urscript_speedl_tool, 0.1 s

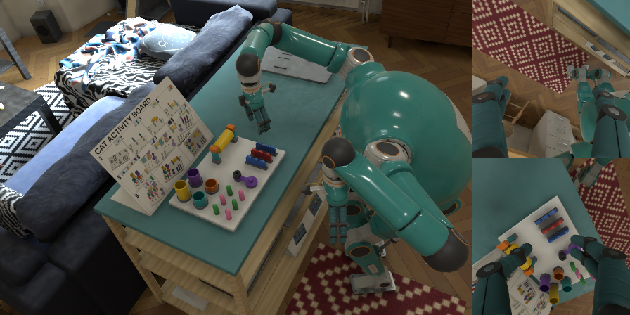R -67 932 1035, 0 100 0, 49 0 -87, 60, tips 0 -39 146, 12 38 147, -12 38 146. L 126 916 630, 0 100 0, 4 0 100, 126, tips 0 75 145, 12 -74 147, -12 -74 147. Base. Camera 1923, -11 72 69, 99 14 0

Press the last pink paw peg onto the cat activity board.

halt
